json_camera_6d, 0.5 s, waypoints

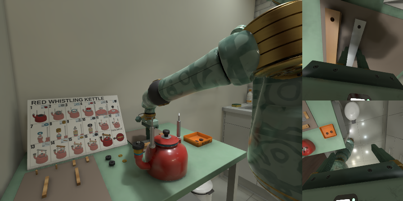R 499 -176 809, -2 99 15, 84 -7 53, 110. L -8 221 790, 0 99 13, -54 -11 83, 26. Base. Camera 345, 0 -99 -13
{"right": {"position": [0.499, -0.176, 0.809], "rotation": [-0.535, -0.137, 0.833, 0.844, -0.068, 0.531], "gripper": 0.110}, "left": {"position": [-0.008, 0.221, 0.790], "rotation": [-0.842, 0.074, -0.534, -0.540, -0.109, 0.835], "gripper": 0.026}, "base": [0.000, 0.000, 0.000]}

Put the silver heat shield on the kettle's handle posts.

{"right": {"position": [0.499, -0.176, 0.809], "rotation": [-0.535, -0.137, 0.833, 0.844, -0.068, 0.531], "gripper": 0.110}, "left": {"position": [-0.008, 0.207, 0.788], "rotation": [-0.842, 0.075, -0.534, -0.539, -0.108, 0.835], "gripper": 0.022}, "base": [0.000, 0.000, 0.000]}
